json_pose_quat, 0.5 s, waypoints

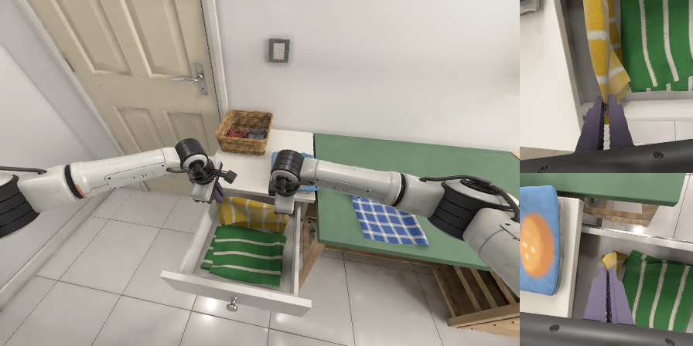R 517 -80 812, 26 -8 -96, -95 16 -27, 3. L 555 138 812, 26 -8 -96, -95 16 -27, 8. Base. Head 0 45. Camera 151 0 1341, 71 0 -71, 0 -100 0
{"right": {"position": [0.517, -0.080, 0.812], "rotation": [0.076, -0.638, 0.757, -0.115], "gripper": 0.003}, "left": {"position": [0.555, 0.138, 0.812], "rotation": [0.075, -0.639, 0.757, -0.115], "gripper": 0.008}, "base": [0.000, 0.000, 0.000], "head": [0.001, 0.787]}

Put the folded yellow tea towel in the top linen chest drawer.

{"right": {"position": [0.502, -0.078, 0.804], "rotation": [0.073, -0.639, 0.758, -0.113], "gripper": 0.000}, "left": {"position": [0.540, 0.141, 0.804], "rotation": [0.072, -0.640, 0.757, -0.113]}, "head": [0.001, 0.786]}
